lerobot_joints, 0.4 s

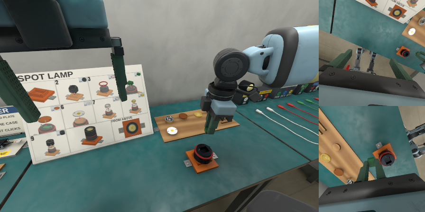R joints 14 122 30 122 118 -78 -16, 422 -334 103, 0 0 -100, -86 51 0, 19. L joints 154 6 -71 80 116 -114 85, 431 -12 289, 0 0 -100, 0 -100 0, 110. Torso joints 256. Base. Camera 238 -42 378, 75 -40 -53, -47 -88 0
{"right_j1.pos": 14.5, "right_j2.pos": 122.4, "right_j3.pos": 30.1, "right_j4.pos": 122.2, "right_j5.pos": 118.0, "right_j6.pos": -78.3, "right_j7.pos": -15.9, "right_grip.pos": 17, "left_j1.pos": 154.3, "left_j2.pos": 6.1, "left_j3.pos": -70.9, "left_j4.pos": 80.1, "left_j5.pos": 116.4, "left_j6.pos": -114.3, "left_j7.pos": 84.6, "left_grip.pos": 100, "t1.pos": 255.8, "forward.pos": 0.0, "left.pos": 0.0, "turn_left.pos": 0.0}

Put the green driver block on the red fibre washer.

{"right_j1.pos": 14.0, "right_j2.pos": 123.9, "right_j3.pos": 34.8, "right_j4.pos": 129.4, "right_j5.pos": 119.4, "right_j6.pos": -76.5, "right_j7.pos": -22.7, "right_grip.pos": 14, "left_j1.pos": 154.3, "left_j2.pos": 6.1, "left_j3.pos": -70.9, "left_j4.pos": 80.1, "left_j5.pos": 116.4, "left_j6.pos": -114.3, "left_j7.pos": 84.6, "left_grip.pos": 100, "t1.pos": 255.8, "forward.pos": 0.0, "left.pos": 0.0, "turn_left.pos": 0.0}
